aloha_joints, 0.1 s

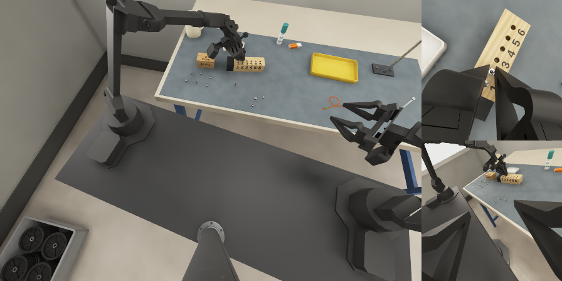R joints 47 -48 149 53 19 126, 219 -220 217, 41 83 -38, 88 -46 -6, 66. L joints 33 28 84 20 42 144, 506 123 53, 24 -44 -87, -84 -54 4, 9. Camera -152 21 630, 37 14 -92, 36 -93 0
[0.577, 0.497, 1.465, 0.357, 0.738, 2.514, 0.13, 0.823, -0.841, 2.606, 0.924, 0.338, 2.195, 1.00]

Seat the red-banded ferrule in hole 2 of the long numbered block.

[0.577, 0.497, 1.466, 0.360, 0.738, 2.511, 0.36, 0.823, -0.841, 2.606, 0.924, 0.338, 2.195, 1.00]
